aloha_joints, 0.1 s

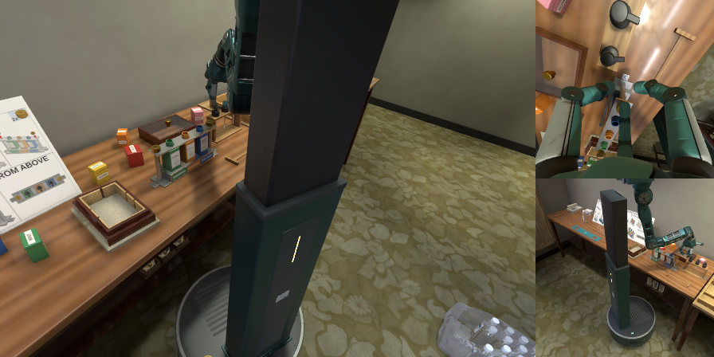R joints 23 7 107 23 -80 147, 455 -109 181, 0 0 -100, -97 -22 0, 32, tips 0 -25 153, 21 12 152, -21 12 151. Torso joints 838. Base. Camera -463 367 634, 61 -51 -61, -57 -82 12
[0.393, 0.122, 1.865, 0.393, -1.399, 2.574, 0.22, 0.000, -0.025, 0.153, 0.021, 0.012, 0.152, -0.021, 0.012, 0.151, 0.838, 0.000, 0.000, 0.000]

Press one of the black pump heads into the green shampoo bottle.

[0.468, 0.279, 1.674, 0.437, -1.402, 2.478, 0.23, 0.000, -0.025, 0.153, 0.022, 0.013, 0.152, -0.021, 0.012, 0.152, 0.838, 0.000, 0.000, 0.000]
